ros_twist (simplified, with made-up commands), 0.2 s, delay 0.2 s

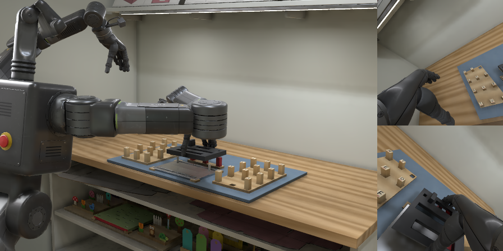R 523 -318 76, 1 0 -100, 98 -21 1, 96, tips 15 -19 120, 21 113 121, 4 112 123, -12 112 119, -28 103 103. L 514 17 345, 0 0 -100, -100 0 0, 96, tips 15 12 123, 21 -106 124, 4 -106 125, -13 -107 122, -28 -104 102. Base. Camera -835 -1013 466, 87 46 -19, 47 -88 2

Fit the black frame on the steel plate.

right_twist: {linear: {x: -0.066, y: 0.013, z: -0.035}, angular: {x: 0.00, y: 0.00, z: 0.00}}
right_gripper: {position: 0.096}
right_thumb: {thumb_x: 0.000, thumb_y: 0.000, thumb_z: 0.000}
right_index: {index_x: 0.000, index_y: 0.000, index_z: 0.000}
right_middle: {middle_x: 0.000, middle_y: 0.000, middle_z: 0.000}
right_ring: {ring_x: 0.000, ring_y: 0.000, ring_z: 0.000}
right_little: {little_x: 0.000, little_y: 0.000, little_z: 0.000}
left_twist: {linear: {x: 0.000, y: 0.000, z: 0.000}, angular: {x: 0.00, y: 0.00, z: 0.00}}
left_gripper: {position: 0.096}
left_thumb: {thumb_x: 0.000, thumb_y: 0.000, thumb_z: 0.000}
left_index: {index_x: 0.000, index_y: 0.000, index_z: 0.000}
left_middle: {middle_x: 0.000, middle_y: 0.000, middle_z: 0.000}
left_ring: {ring_x: 0.000, ring_y: 0.000, ring_z: 0.000}
left_little: {little_x: 0.000, little_y: 0.000, little_z: 0.000}
cmd_vel: {linear: {x: 0.000, y: 0.000}, angular: {z: 0.00}}
